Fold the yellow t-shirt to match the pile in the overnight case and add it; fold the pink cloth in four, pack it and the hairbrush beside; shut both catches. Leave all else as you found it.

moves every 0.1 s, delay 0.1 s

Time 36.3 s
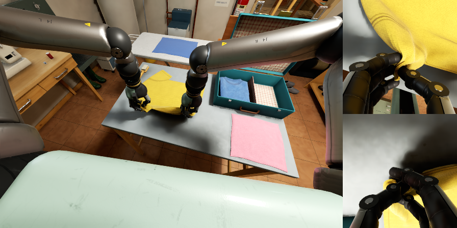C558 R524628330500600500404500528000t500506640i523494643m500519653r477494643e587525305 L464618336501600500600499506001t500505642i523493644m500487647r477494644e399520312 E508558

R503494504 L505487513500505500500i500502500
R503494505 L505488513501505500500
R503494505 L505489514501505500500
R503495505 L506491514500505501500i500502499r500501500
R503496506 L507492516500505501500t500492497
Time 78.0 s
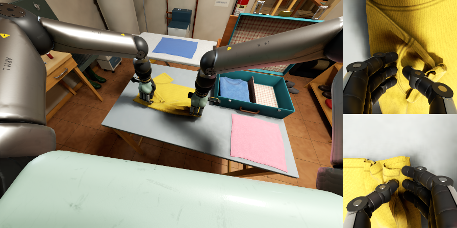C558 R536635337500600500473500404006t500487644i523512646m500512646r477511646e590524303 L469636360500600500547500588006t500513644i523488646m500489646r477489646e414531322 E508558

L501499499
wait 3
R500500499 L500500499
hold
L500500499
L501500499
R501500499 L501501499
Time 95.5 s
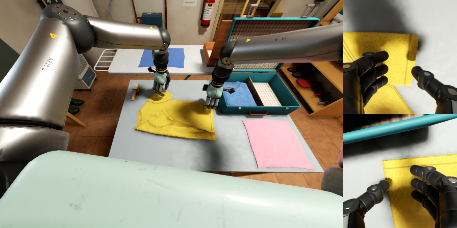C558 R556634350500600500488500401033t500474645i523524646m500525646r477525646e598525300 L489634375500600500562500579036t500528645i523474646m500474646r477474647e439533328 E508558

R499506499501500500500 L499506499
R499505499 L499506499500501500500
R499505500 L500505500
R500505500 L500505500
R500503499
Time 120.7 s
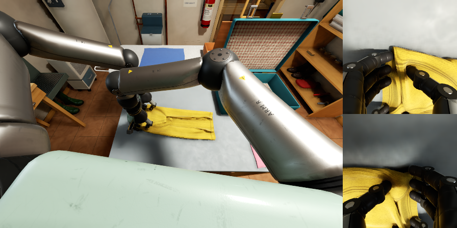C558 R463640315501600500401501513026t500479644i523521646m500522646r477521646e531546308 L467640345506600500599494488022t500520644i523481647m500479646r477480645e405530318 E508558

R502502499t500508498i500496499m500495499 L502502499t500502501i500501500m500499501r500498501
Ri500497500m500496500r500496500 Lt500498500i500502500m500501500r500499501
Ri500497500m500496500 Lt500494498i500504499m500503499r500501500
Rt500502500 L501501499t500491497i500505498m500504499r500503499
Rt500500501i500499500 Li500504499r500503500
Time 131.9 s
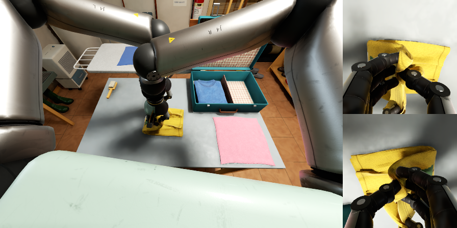C558 R487616312497600502401497512001t500494643i523504645m500513647r477504645e558518307 L490616341497600499599503488001t500506642i523495645m500487646r477493644e427515321 E508558

R507504497505500508500 L507505498501500508500e532495502
R508505497505501508500 L507505499501500508500e534493500
R508506496505501508500 L507505499500500508500e533496500
R507507496506501509500 L507506498500499508500e533500500
R507507497506501508500 L507506498501499508500
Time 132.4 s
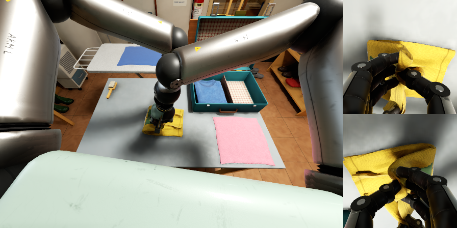C558 R489619311483598511403481512001t500494643i523504645m500513647r477504645e570521307 L493619341483599499598517488001t500506642i523495645m500487646r477493644e443513322 E508558

R508506497505501508500 L507506498501500508500
R507507497504501509500 L507507498500500508500e534502497
R508508497504501509500 L507508498500500508500e536501495
R508508497504501509500 L508507499501500508500e536504494
R508508497503501509500 L507508498501500508500e535509494
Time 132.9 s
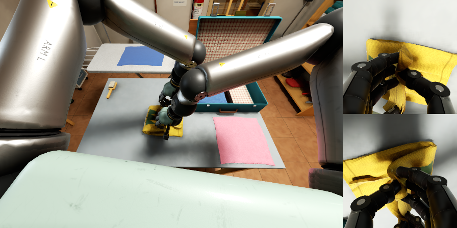C558 R493623310468592521407465512001t500494643i523504645m500513647r477504645e583529307 L497623340469595500594531488001t500506642i523495645m500487646r477493644e460514320 E508558

R507509497503501509500 L507509498501500508500
R507510497503501509500 L507509498501500509500
R507511497503500509500 L507510498501500509500
R506510498503500508500 L507509498501500507500
R505508498502501507500 L505508497501500506500
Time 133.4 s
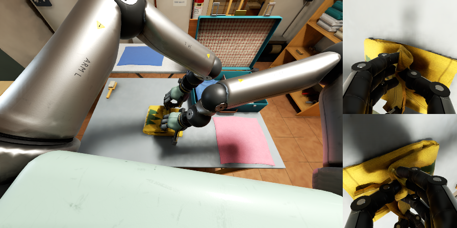C558 R497628309453584526415449511001t500494643i523504645m500513647r477504645e600541302 L500628340454589501588546489001t500506642i523495645m500487646r477493644e478520317 E508558

R504506498502501506500 L503506498501500505500
R502504498502500504500 L502504498501500503500
R500502499501500502500
R499501499 L499500499500500500500
hold
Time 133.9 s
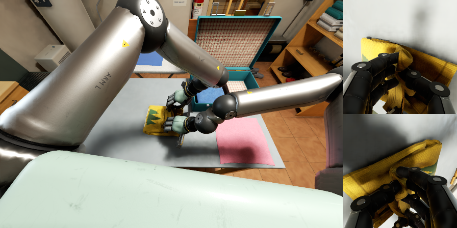C558 R499631309446579530420441510001t500494643i523504645m500513647r477504645e609550297 L502631339447585502584553490001t500506642i523495645m500487646r477493644e486525314 E508558

hold
hold
hold
R498499499 L498499499
R497499499
hold
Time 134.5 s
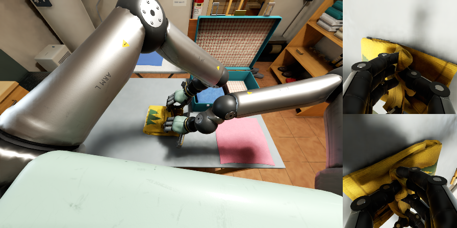C558 R498631309446579530420441510001t500494643i523504645m500513647r477504645e609550297 L502631339447585501584553490001t500506642i523495645m500487646r477493644e486525314 E508558

hold
hold
Rt500505498m500492498r500500501 L498499499t500496499
R498499499t500501500i500503501m500494499r500503501 L497499500m500506498r500500501
R496498499t500495502i500506502m500497500r500506502 L496498500t500499500i500499500m500505499r500499501
Rt500494502m500497499r500506501e496494502 L496498499t500505501i500495501m500502499r500497501
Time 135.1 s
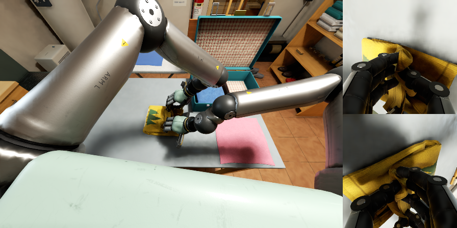C558 R498631309446579530420441510001t500494643i523505645m500513648r477505645e608550297 L502631339447585501584553490001t500506642i523495645m500487647r477492645e486525314 E508558

R496498500t500490502i500508501m500500499r500507501 L496498499t500509503i500492502m500500499r500495502
R497498500t500494501i500503500m500498498r500503500 Li500494502m500501500r500497502
R498498499t500492501i500505500m500502499r500504500 L497498499t500509502i500493501m500497500r500495501
R498498499t500498500i500502500m500501500r500502500 L497498499t500504500i500497500m500499500r500498500
Rt500497500i500505500m500505500r500505500 Lt500505500i500495500m500496500r500495500
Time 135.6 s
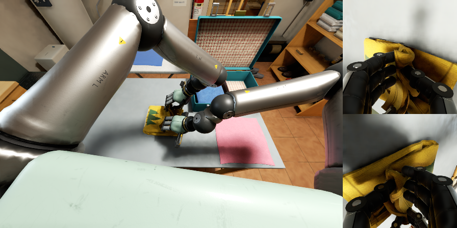C558 R497630309446579530420441510010t500484645i523512646m500512646r477512646e607548299 L500631339447585501584553490010t500515645i523487647m500487646r477487647e485524315 E508558

R498499499t500497499i500505500m500505500r500505500 L498499499t500504500i500496500m500496500
Rt500497500i500504500
Lr500498500
Rt500499500
Rt500498500i500502500m500502500r500502500 Lt500501500i500499500m500498500r500498500
Rt500498500i500502500m500502500r500502500 L499499499t500502500i500498500m500498500r500498500
R499499499t500498500i500502500 Lm500498500r500498500
hold
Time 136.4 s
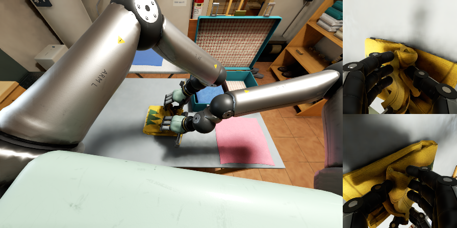C558 R497630309446579530420441510021t500480645i523519647m500519646r477519646e606548299 L500630339447585501584553490021t500520645i523482647m500481646r477481647e484524315 E508558

Rt500498500i500502500m500502500r500502500 Lt500501500i500499500m500499500r500499500
R499499499500500499500t500498500 L499499499500500499500t500502500i500498500m500498500r500498500
R500499499499500497500 L500499499500500498500m500499500r500499500
R504499499499500495500t500498500i500501500m500502500r500502500 L504499499500500496500t500502500i500498500m500498500r500498500
R508500499499500493500i500501500 L509499498499500494500
R513500498499499493500i500501500 L513499497499500494500i500499500
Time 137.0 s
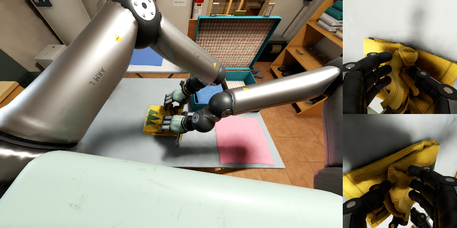C558 R498630309449581529418444510025t500477645i523521647m500521646r477521646e604545300 L501630339450586501586550490025t500522645i523479647m500479646r477479647e483523315 E508558

R516499497499499493500t500499500i500501500r500501500 L515500497500500494500t500501500i500499500m500499500r500499500
R517499497499500492500i500501500m500501500 L516501496500501494500t500501500i500499500
R515500498498500492500t500499500i500501500r500501500 L515500496500500494500i500499500m500499500r500499500
R511500498498500493500i500501500 L511500497500500493500t500501500i500499500
R507500498498500492500t500499500i500501500m500501500r500501500 L507500498500500493500t500501500m500499500
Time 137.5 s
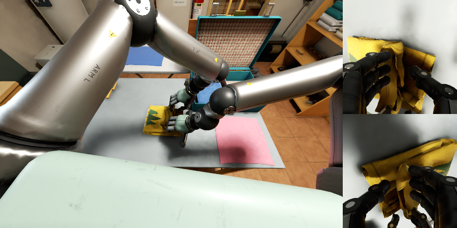C558 R506630308460588526411456511028t500476645i523522647m500522646r477522646e603539300 L510631338459591501591540489028t500524645i523478647m500478646r477478647e481522316 E508558

R503498499498500491500t500499500i500501500 L502498499500500493500t500502500i500499500m500499500r500499500
R499496499497499491500t500498500i500502500m500501500r500501500 L499497499499501491500t500501500
R497494499495499490500m500501500r500501500 L497494500499500490500t500501500i500499500m500499500r500498500
R497492499495499490500m500501500r500501500 L497492499500500490500t500501500m500499500
R497489499496499490500m500501500r500501500 L497490499500500491500i500498500m500498500
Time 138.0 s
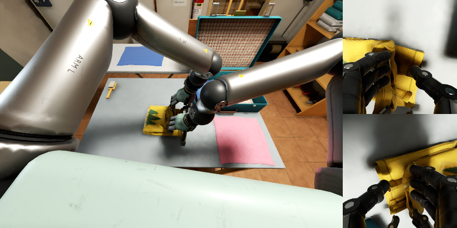C558 R509629308474594520405472512031t500474645i523524647m500523646r477524647e593531304 L512630338474596500596526488030t500525645i523477647m500477647r477477647e470520320 E508558

R497487498495500490500t500499500i500501500m500502500r500502500 L498487499500500491500i500499500m500499500
R497486499495500490500e475480502 L498485499500500491500t500502500i500498500m500499500r500499500
R496485499495499491500t500499500i500501500 L497485500500500491500t500501500i500499500
R496486499496499491500 L496486501500500491500t500502500m500499500
R496487499496499492500 L496487500499500492500
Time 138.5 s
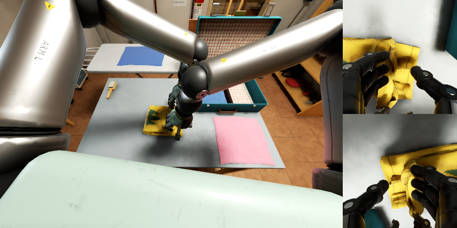C558 R508623307491599512401490513034t500473645i523525647m500525646r477525647e580521305 L511623338490600500599510488033t500526645i523475647m500475647r477475647e455515322 E508558

R496489499497500494500 L497490500499500495500
R498493499498500496500 L498493500500500497500
R500496499 L500496500
hold
hold
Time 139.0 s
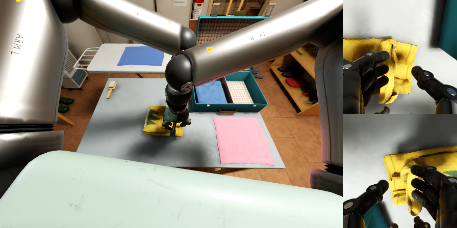C558 R507618307501600506401500512035t500473645i523525647m500526647r477526647e573517305 L510618339499600500599501488035t500528645i523475647m500475647r477475647e446513322 E508558

R500500499 L500499498
hold
L500499499
hold
R501500499 L501499499
hold
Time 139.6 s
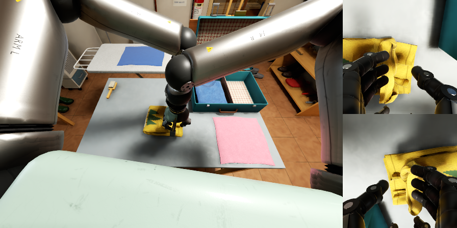C558 R507618307501600507401500512035t500473645i523525647m500526647r477526647e573517305 L510618339499600500599501488035t500528645i523475647m500475647r477475647e446513322 E508558

hold
hold
R496499500 L496499499t500499500
R492499501t500502500i500498500m500498500r500498500 L492499500500500499500t500498500i500502500m500502500r500501500
R487500502t500503499m500499500r500499500 L487500501t500496499i500503499r500503499
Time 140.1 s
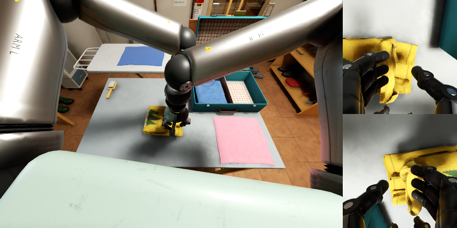C558 R506618308501600507401500512035t500473645i523525647m500526647r477526647e572517305 L509618339499600500599501488035t500528645i523475647m500475647r477475647e445513322 E508558

R483500503499500499500t500507498i500497499m500497499r500497499 L483500501t500498500i500502500m500501500
R480500504498500499500t500503500i500497500m500498500r500498500 L480500501500500499500r500501500
R479501504t500502500i500499500m500499500r500499500 L479501502t500496499i500502500m500502500r500502500
R479501503499500500500t500504499i500497500m500498500r500498500 L480502502t500498500m500501500r500501500
R480501502499500500500t500502500i500498500m500498500r500498500e480500500 L481502501500500499500t500495500i500505500m500505500r500504500
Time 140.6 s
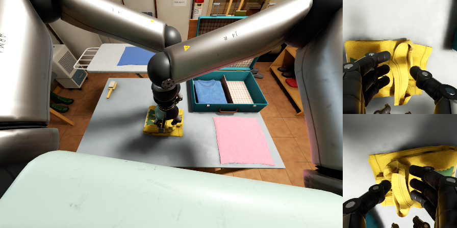C558 R496619310502600504401502512028t500477645i523522647m500523646r477523646e564518307 L500619340501600500599499488029t500524645i523477647m500477647r477477647e436513322 E508558

R483502502499500500500t500503500i500496500m500496500r500496500 L483502501t500496500m500505500r500505500
R484503503499500500500t500503501i500495500m500496500r500496500 L483502501t500495500i500505500m500505500
R486503502498500499500m500496500r500496500 L485503501500500499500t500499500i500501500m500501500r500501500
R487503502t500504500i500495500m500496500r500496500 L487504500t500496499i500503499m500502499r500502499
R489504501499500500500m500496500r500496500 L489504500t500499500i500502500m500501500r500501500e491502499
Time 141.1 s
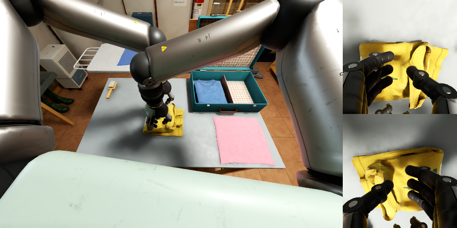C558 R487621312503600501401503512019t500481645i523517646m500519646r477519646e553519307 L491621342503600500599497488020t500519645i523482647m500482647r477482647e426514320 E508558

R490505500499500500500t500504500i500497500m500496500r500496500 L490505500500501499500t500496500i500505500m500505500r500505500e494502499
R491509500t500501500i500499500m500501500r500501500 L491508500t500496500
R492513501t500504499i500498500m500499500r500499500 L491512500500500500500t500496500i500504500m500504500r500504500
R494516500t500501500i500499500 L493516500t500498500i500501500m500501500r500501500
R496517500t500500501i500499500m500501500r500501500 L496518499t500495498i500503499m500502499r500502499
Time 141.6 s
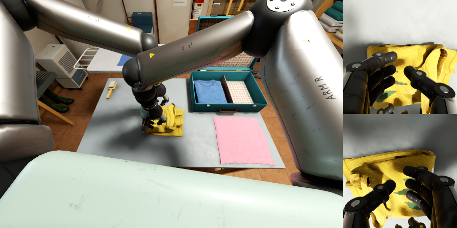C558 R481626313504600500401504512013t500485644i523513647m500516646r477516646e547523308 L485626342504600500599496487011t500515645i523487647m500486646r477487646e422516320 E508558

R498516499t500503499i500498499m500499499r500498499 L499516499t500501500i500501500m500499500r500499500
R500514498t500508497i500496499m500496499r500496499 L500513499t500497499i500502499m500502499r500502499
R501510499t500501500i500499500m500497500r500497500 L501510499t500494498i500503499m500503499r500503499
R501506499t500501500m500501500r500501500 L501507499t500491497i500505499m500505499r500505499
R501503499t500503499i500499500m500499500r500499500 L501503499i500504499m500504499r500504499
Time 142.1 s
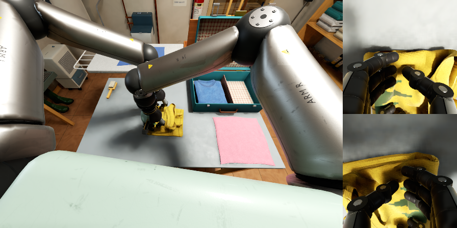C558 R480634313504600500401504512006t500489644i523511646m500513646r477513646e544529309 L484634342504600499599496488005t500511643i523490646m500488645r477489645e422522322 E508558

Rt500498501i500501501m500499501r500499501 Lt500504502i500498501m500497501r500497501
Rt500501500i500499500m500500501r500499500 Li500496501m500498501r500497501
Rt500503499i500498499m500498499r500498499
Rt500505498i500496499m500497499r500497499
Rt500503499i500498499m500498499r500499500 Lr500500501
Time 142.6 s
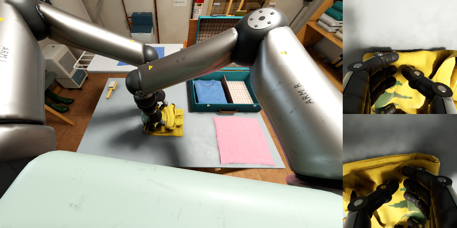C558 R481634313504600500401504512004t500490643i523510646m500512646r477512646e544529309 L484635342504600500599496488006t500512644i523489646m500488646r477488646e422522322 E508558

R501498499t500495502i500502501m500500501r500501501
R502498498r500501501
Ri500503501
R501499499
hold
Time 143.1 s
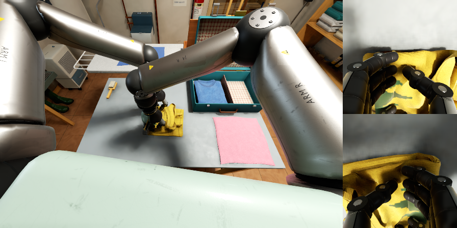C558 R481634313504600500401503512007t500487645i523511647m500512647r477512646e544529309 L484635342504600500599496488007t500513644i523489646m500488646r477488647e422522322 E508558

hold
R501500498 L501500499
R501499499 L501499499
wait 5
R501500499 L501500499
R501501499 L501501499
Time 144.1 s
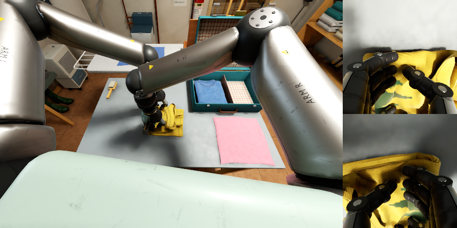C558 R481634313504600500401504512008t500486645i523512647m500512647r477512646e544529309 L484634342504600500599496488007t500513644i523489646m500488646r477488647e422522322 E508558

hold
R501501499 L500501499
hold
R500501498 L501501498
R500501498
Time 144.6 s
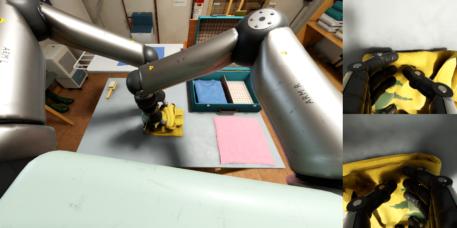C558 R481635313504600500401504512008t500486645i523512647m500512647r477512646e544530309 L484635342504600500599496488007t500513644i523489646m500488646r477488647e422523323 E508558

R501501499 L501501499
R501501499
R501501499
R501501499 L501500499
L501501499
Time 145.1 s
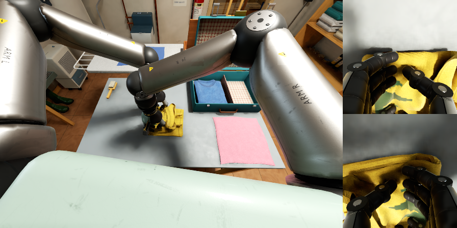C558 R481636313504600500401504512008t500486645i523512647m500512647r477512646e544530309 L484636342504600500599496488006t500513644i523489646m500488646r477488647e422523323 E508558

R501501499
hold
Lt500501501
R501500499
Lt500502501
Lr500500499
hold
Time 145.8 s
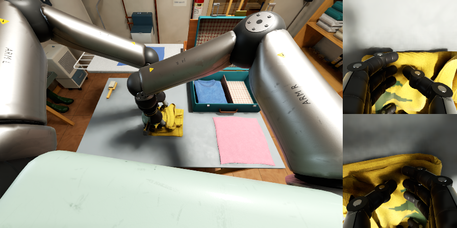C558 R481636313504600500401503512008t500486645i523512647m500512647r477512646e544531309 L484636342504600500599496488007t500514645i523489646m500488646r477488646e423523323 E508558

hold
Ri500501500 Lr500499500
Rt500497500i500504500m500503500r500503500 L501500498t500504500i500497500m500497500r500496500
R502500498 L502500498t500505500
R504500498i500504500 L503499499t500505500i500496501m500496501r500495501
R504499499t500496500i500506500m500504500r500504500 L504499499t500507500i500494501m500496501r500494501
R504499499t500496500m500503500r500503500 L504499498t500506500m500496500r500494501
R504499499t500493500i500507500m500505500r500505500 L504500498t500507500i500495500m500495500r500493501
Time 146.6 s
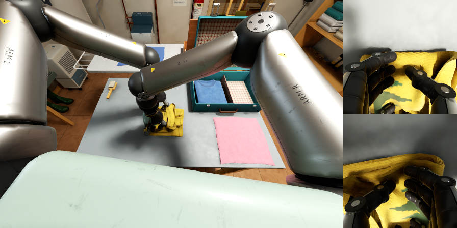C558 R482636313503600500401503512013t500484645i523516646m500515646r477515646e545531309 L485636342504600500599496488015t500518645i523485647m500485646r477484646e423523323 E508558

R504500498i500504500m500503500r500502500 L504500499t500503500
R503500498t500491500i500507500m500505500r500505500 L503499499t500506500i500495500m500495500r500492500
R503499499t500494500m500503500r500503500 L503499499
R504499499t500491500i500508500m500506500r500506500 L504499499i500494500m500495500r500492500
R504499498i500505501m500504500r500504500 L504500499t500502500i500496500
